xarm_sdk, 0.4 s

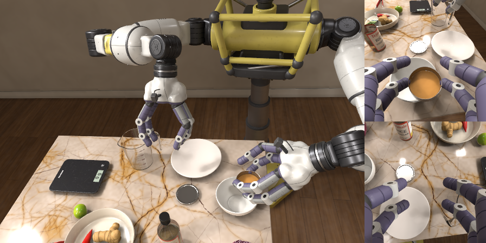R 742 -281 1098, 46 1 -89, 4 -100 1, 83, tips 29 -54 234, 29 54 235, -29 54 235, -29 -54 234. L 805 29 1041, 0 -81 -58, -100 -1 1, 67, tips 29 46 235, 29 -47 234, -29 -51 235, -29 51 235. Camera 1413 94 1851, -69 -30 -66, -30 95 -12
right.set_servo_cartesian([742.0, -280.9, 1097.7, 179.3, -27.2, 2.5])
right.set_gripper_position(349)
right.move_thumb(29.5, -54.3, 234.4)
right.move_index(29.5, 54.0, 234.6)
right.move_middle(-29.5, 53.9, 234.6)
right.move_ring(-29.5, -53.8, 234.5)
left.set_servo_cartesian([804.6, 28.5, 1041.1, 179.3, -54.6, -89.1])
left.set_gripper_position(284)
left.move_thumb(29.5, 46.2, 234.7)
left.move_index(29.5, -46.6, 234.4)
left.move_middle(-29.5, -50.5, 234.8)
left.move_ring(-29.5, 50.6, 234.9)

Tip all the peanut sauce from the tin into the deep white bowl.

right.set_servo_cartesian([685.8, -337.3, 1128.7, 179.8, -40.7, 0.8])
right.set_gripper_position(350)
right.move_thumb(30.1, -54.2, 233.9)
right.move_middle(-29.5, 53.8, 234.7)
right.move_ring(-29.5, -54.2, 234.1)
left.set_servo_cartesian([854.0, 43.7, 1039.8, 180.3, -53.7, -90.2])
left.set_gripper_position(285)
left.move_thumb(29.5, 46.5, 234.7)
left.move_index(29.5, -46.2, 235.0)
left.move_middle(-29.5, -3.0, 219.8)
left.move_ring(-29.5, 3.1, 219.4)
